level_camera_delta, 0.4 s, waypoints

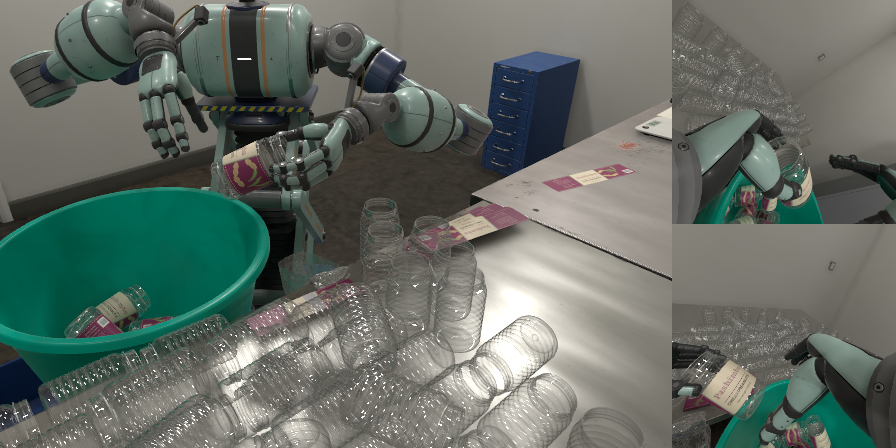R -234 304 817, 34 93 -11, -6 -9 -99, 96, tips 15 -12 123, 21 106 124, 4 106 125, -13 107 122. L -104 340 815, -98 11 -16, -19 -25 95, 63, tips 15 -9 124, 21 -86 125, 4 -87 125, -13 -81 122. Camera 1353, -1 50 87, 100 2 0

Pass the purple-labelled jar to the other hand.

R500500500 L445503496495506506485t501479498i500513499m500508499r500502500
